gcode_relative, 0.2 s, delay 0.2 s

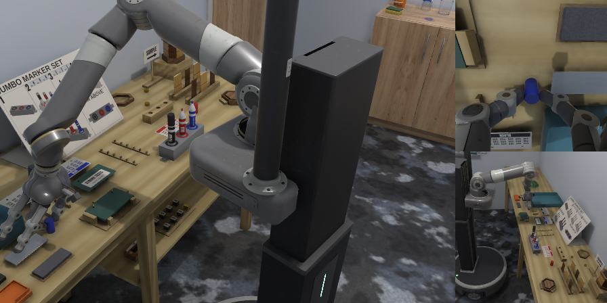R 486 364 842, 17 7 -98, -18 98 4, 20, tips 0 -22 176, 30 122 159, 0 21 178, -30 122 159. Camera -494 801 1717, 53 -64 -55, -75 -66 4

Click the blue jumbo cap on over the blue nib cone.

G91 G1 X0.4 Y-4.4 Z29.2 A0.0 B0.0 C-1.0 S4.8
M100 (index) 0.0 -5.0 4.0
M100 (ring) 0.0 -4.6 3.9
